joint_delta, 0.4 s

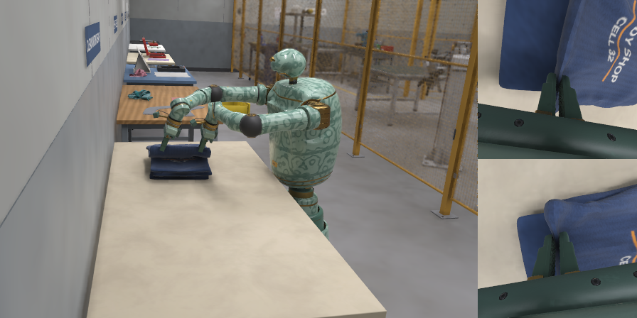R joints 102 9 -97 59 -135 94 32, 680 -97 136, 35 -15 -93, -15 -98 10, 8. L joints 96 13 -89 96 99 -83 102, 507 -65 133, 22 -32 -92, -15 -94 29, 6. Torso joints 268. Base. Camera 1030 1935 741, -32 -90 -30, -95 32 5

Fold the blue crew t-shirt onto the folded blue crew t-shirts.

R497496501496499496502501 L499504499503499500499498 B500500500
